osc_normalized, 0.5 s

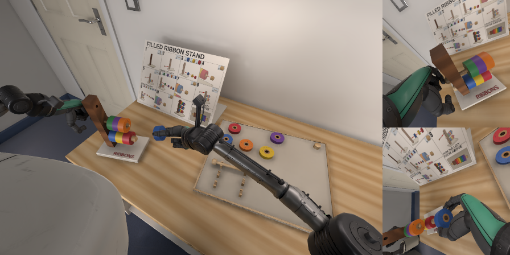R 568 50 133, 3 97 -25, 71 -19 -67, 45, tips 15 16 124, 24 76 125, 6 76 125, -10 42 56, -22 42 51. L 560 318 137, -1 -18 -98, -100 5 0, 19, tips 17 -23 106, 17 -70 108, 7 -44 74, -10 -40 66, -21 -39 59. Base. Camera 178 -152 601, 67 17 -72, 20 -98 -4

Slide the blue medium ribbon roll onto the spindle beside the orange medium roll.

[0.029, 0.406, 0.051, 0.316, 0.003, -0.015, 0.37, 0.007, 0.000, 0.000, 0.000, 0.000, 0.000, 0.000, 0.000, 0.000, -0.001, 0.007, -0.001, 0.000, 0.000, 0.000, 0.000, 0.000, 0.000, 0.000, 0.000, 0.000, 0.60, 0.000, 0.000, 0.000, 0.000, 0.000, 0.000, 0.000, 0.000, 0.000, 0.000, 0.000, 0.000, 0.000, 0.000, 0.000, 0.000, 0.000, 0.000]
